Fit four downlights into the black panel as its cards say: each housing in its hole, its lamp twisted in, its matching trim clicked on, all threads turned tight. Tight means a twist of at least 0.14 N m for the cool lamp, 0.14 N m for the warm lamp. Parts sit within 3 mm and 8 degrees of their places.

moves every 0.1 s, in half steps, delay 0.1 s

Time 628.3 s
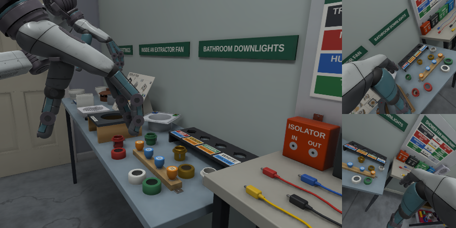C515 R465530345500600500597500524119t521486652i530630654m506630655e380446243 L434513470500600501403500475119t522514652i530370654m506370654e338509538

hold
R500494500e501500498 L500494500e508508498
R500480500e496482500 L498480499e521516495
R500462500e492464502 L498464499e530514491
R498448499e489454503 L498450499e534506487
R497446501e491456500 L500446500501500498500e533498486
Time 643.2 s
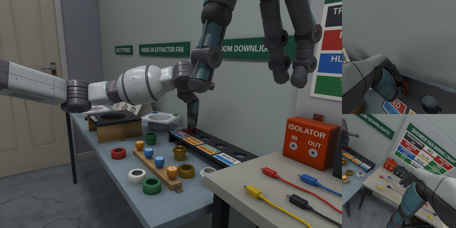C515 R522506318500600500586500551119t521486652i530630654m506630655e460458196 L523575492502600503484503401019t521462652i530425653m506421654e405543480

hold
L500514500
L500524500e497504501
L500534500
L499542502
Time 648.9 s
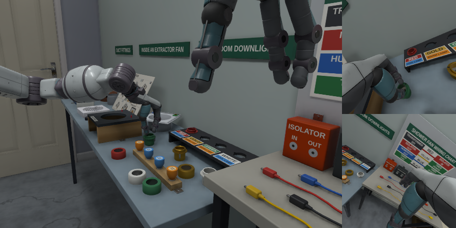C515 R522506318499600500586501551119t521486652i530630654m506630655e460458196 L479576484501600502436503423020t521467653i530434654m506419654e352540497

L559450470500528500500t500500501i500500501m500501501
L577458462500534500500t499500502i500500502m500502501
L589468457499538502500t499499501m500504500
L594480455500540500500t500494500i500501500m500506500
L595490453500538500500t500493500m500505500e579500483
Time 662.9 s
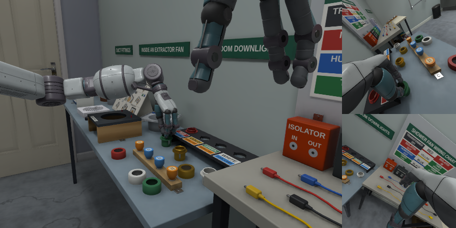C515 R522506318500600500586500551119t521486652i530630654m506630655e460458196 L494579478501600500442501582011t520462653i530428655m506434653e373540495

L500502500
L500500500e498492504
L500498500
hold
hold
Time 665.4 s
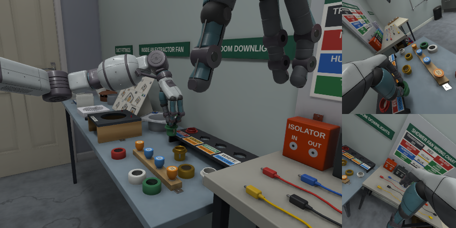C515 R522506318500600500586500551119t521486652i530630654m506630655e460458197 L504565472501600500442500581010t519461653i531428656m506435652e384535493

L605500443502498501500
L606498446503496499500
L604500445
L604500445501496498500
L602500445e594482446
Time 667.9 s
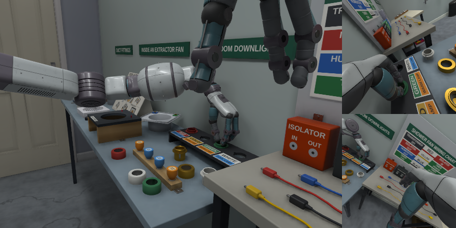C515 R522506318500600500586500551119t521486652i530630654m506630655e460458196 L546576451498600498435500576010t520461653i531428656m506435652e423535471

L500526500
L500536500
L502544501
L501546503499500502500
L501546503
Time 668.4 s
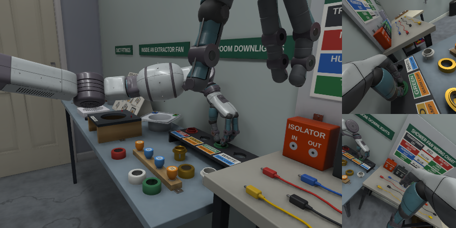C515 R521505318500600500586500551119t521486652i530630654m506630655e460458196 L546576451499600498434501576010t519462653i531428655m506435652e423536471

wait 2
L501538503
L502528501500500500500t503493498i499504498m500494501e494506503
L502518501t502502499i499492499m500485502
L502510501t502509500i500484500m500485501
L502504501498500499500t502510500i499484500m500487501
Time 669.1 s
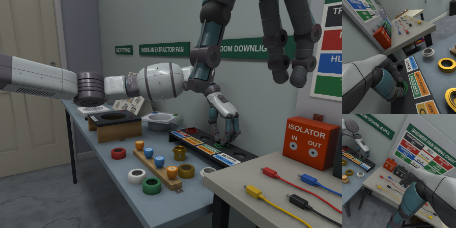C515 R522506318500600500586500551119t521486652i530630654m506630655e460458196 L546576451499600499434500575016t520462652i530425654m506428652e422535472

L500500500t502512501i500490500m500482502
Lt501510501i500497500m500487502
Lm500495501
L500496500t500500501m500501500
L500492500t500497500i500501500m500503500
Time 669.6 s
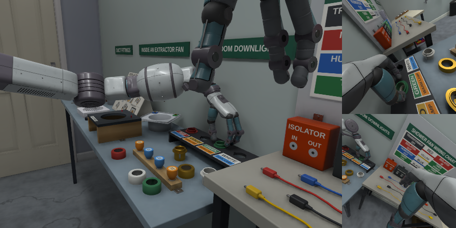C515 R522506318500600500586500551119t521486652i530630654m506630655e460458196 L546576451499600498434501575045t522476653i530411655m506410654e422535472

L500476500
L497464501500498500500
L485458499500492500500
L468466496501486498500
L444484495501480498500
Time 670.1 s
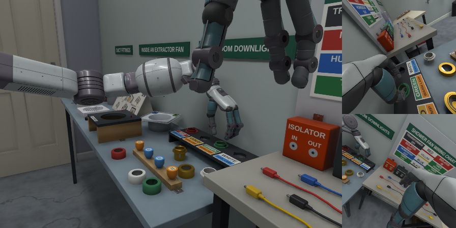C515 R522506318499600500586501551119t521486652i530630654m506630655e460458196 L544569450500600498432501573040t522473653i530412655m506412654e421533474

L421502494499476497500e406520557
L403514491498472499500
L394512491499470497500
L393514488498470499500
L401512490500470500500
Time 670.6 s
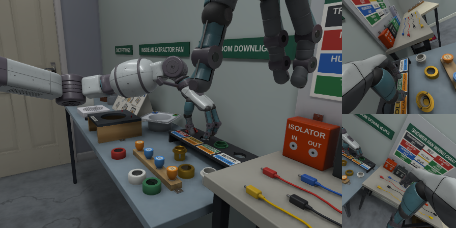C515 R522506318499600500586500551119t521486652i530630654m506630655e460458196 L522569449502600500417502555040t522473653i530412655m506412654e397538487

L423510491500476500500
L445508493500484500500
L470506497
L489504499499498502500
hold
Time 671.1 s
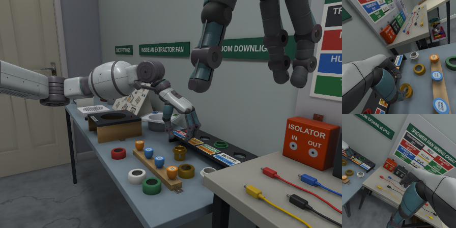C515 R522506318499600500586500551119t521486652i530630654m506630655e460458196 L507571447503600500409503542040t522473653i530412655m506412654e378540493

hold
hold
L501516503t499497500i500503500m500503500e500500500
L501532503t499496500i500505500m500505500e496506500
L501540503t500496500i500505500m500505500
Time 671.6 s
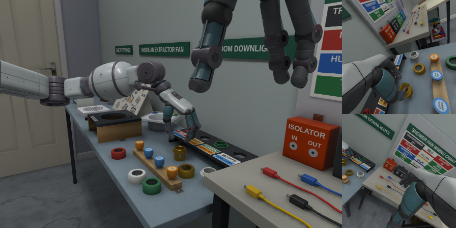C515 R522506318500600500586500551119t521486652i530630654m506630655e460458196 L507573447502600500409502542037t521471653i530414655m506414654e378540493

L500534500t500496500i500505500m500505500
L500522500t500496500i500505500m500505500
L501514498t500496500i500505500m500505500
Lt500496500i500505500m500505500
L500504500t500495500i500505500m500500499
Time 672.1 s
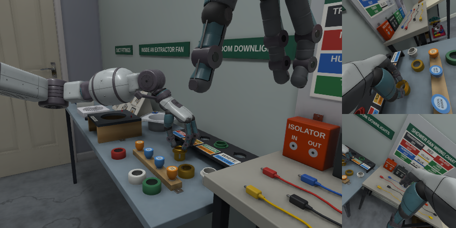C515 R522506318500600500586500551119t521486652i530630654m506630655e460458196 L508579447503600500409502542023t521466653i530423655m506422655e377543492

Lt500495500i500506500m500499500
Lt500494500i500506500
Lt500493499i500502499
Lt500493499
Lt500494500
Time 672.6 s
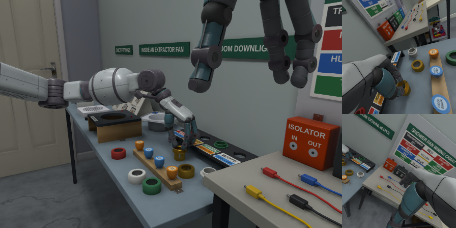C515 R522506318500600500586500551119t521486652i530630654m506630655e460458196 L508579447503600500409502542017t521461654i530425655m506421655e377543492

Lt500498499i500504499m500501499
L500506500499500502500t501494498i499507498m500503499
Lt501490496i499510497m500504498
Lt502488497i499511497m500505499
L500504500
L500500500
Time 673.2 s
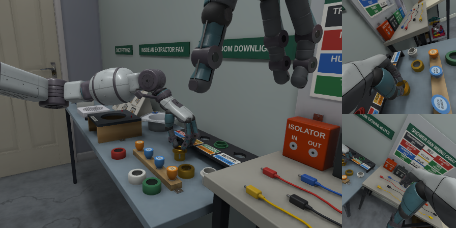C515 R522506318500600500586500551119t521486652i530630654m506630655e460458196 L508579447502600500409502542016t521460653i530425655m505422655e378543492

L500498500
hold
L499498502
hold
hold
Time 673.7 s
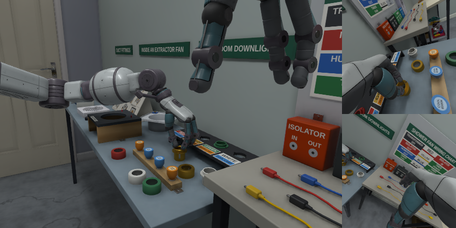C515 R522506318499600500586501551119t521486652i530630654m506630655e460458196 L508579447502600500409502542016t521461654i530426655m505422655e378543492

hold
L500498500
hold
hold
L500498500
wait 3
L501480498
L500460500500498500500
L502440501500490500500
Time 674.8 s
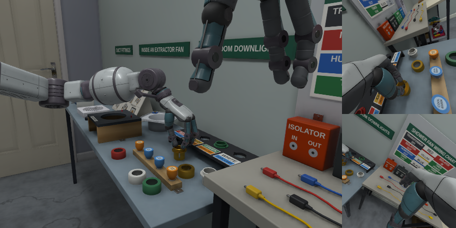C515 R522506318499600500586501551119t521486652i530630654m506630655e460458196 L508578447502600500409502542016t521461654i530426655m505423655e378542493

L504438505502480501500
L516450513502476501500
L530468525500476500500
L546486541499474502500e530486495
L559496554499470502500e539488491
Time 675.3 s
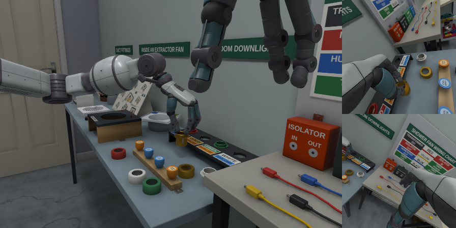C515 R522506318500600500586500551119t521486652i530630654m506630655e460458196 L511565450502600501404501528016t522461654i530426655m505423655e381537493

L568498559502466501500e545490488
L570502560502466501500e547494484
L568498559503466499500
L563498556501468498500
L549500544501474498500
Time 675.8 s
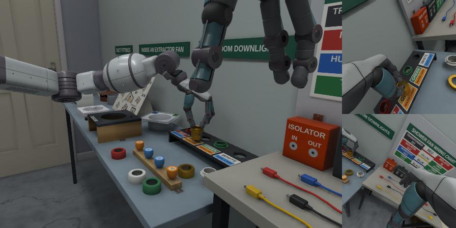C515 R522506318500600500586500551119t521486652i530630654m506630655e460458196 L527564464500600501400500500016t522461654i530426655m505423655e393535490

L536500530503482499500
L518500517503490499500
hold
hold
L500498500
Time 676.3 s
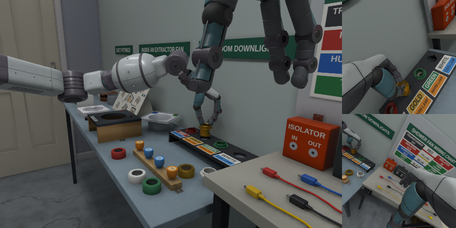C515 R522506318500600500586501551119t521486652i530630654m506630655e460458196 L534564471500600501401500485016t522461654i530426655m505423655e399534487

hold
L500508500
L497522501501498498500
L497534501
L499536502501498498500
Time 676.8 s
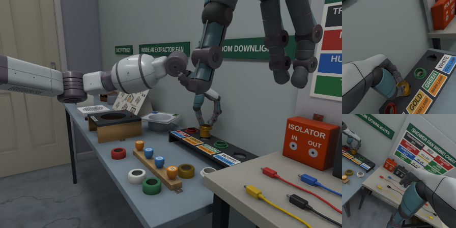C515 R522506318499600500586500551119t521486652i530630654m506630655e460458196 L534566471500600501401501485016t522461654i530426655m505423655e398535487

L500536500
L498540499e494512499
L500534500e496508500
L500520500
hold
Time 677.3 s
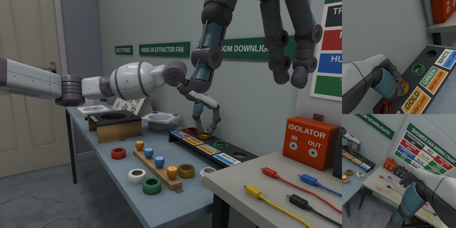C515 R522506318499600500586500551119t521486652i530630654m506630655e460458196 L534575472501600502401502484016t521461654i530425655m505422655e397539487

hold
L500514500
L500524500
L500532500
L500540500
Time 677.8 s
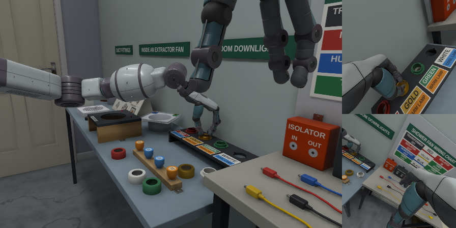C515 R522506318500600500586500551119t521486652i530630654m506630655e460458196 L534576471502600502401502484016t521460654i530425655m505422655e397540487

L499542502
hold
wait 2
L500534500i500509497m501503498
L500524500t501493498i500504498m501500499
L500516500t501504499i500495499m501495499
